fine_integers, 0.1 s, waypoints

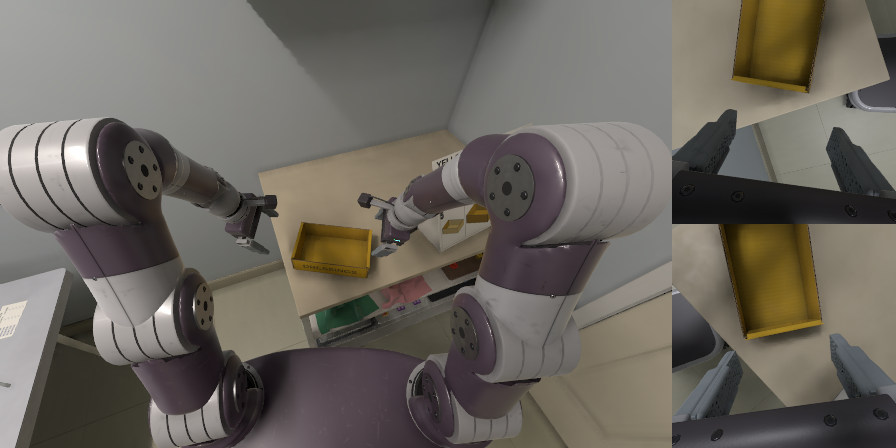R 420 -117 182, 30 22 -93, 95 -14 27, 92. L 432 175 181, 22 -31 -93, -95 15 -27, 94. Base. Camera 18 0 737, 62 -1 -78, -1 -100 0
41974,-11695,18173,22750,20305,5781,9154,43159,17529,18107,19360,-23623,5971,9400,0,0,0

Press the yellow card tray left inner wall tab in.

41953,-11698,18147,22886,20398,5830,9154,43104,17528,18099,19533,-23580,5856,9400,-9,0,-1
